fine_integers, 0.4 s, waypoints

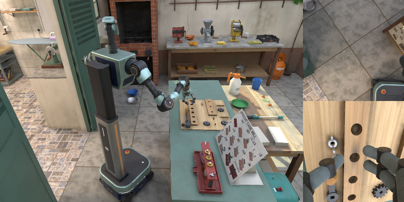R 462 -447 105, 18 -21 -96, 65 -71 27, 26, tips 0 -22 146, 12 21 147, -12 21 147. L 541 488 253, 44 0 -90, 0 -100 0, 126, tips 0 75 145, 12 -74 147, -12 -74 147. Base. Camera -898 -1209 1100, 63 56 -53, 65 -76 -4
46180,-44713,10473,26851,10359,1373,2580,0,-2182,14571,1152,2076,14666,-1152,2141,14654,54148,48840,25338,30584,7,7075,12610,0,7513,14545,1152,-7406,14654,-1152,-7406,14654,0,0,0

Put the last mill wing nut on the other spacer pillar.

46225,-44688,7934,26821,10348,1403,2609,0,-2187,14577,1151,2094,14666,-1152,2222,14653,54152,48854,25321,30593,3,7076,12610,0,7514,14544,1152,-7408,14653,-1151,-7408,14653,-9,-13,2
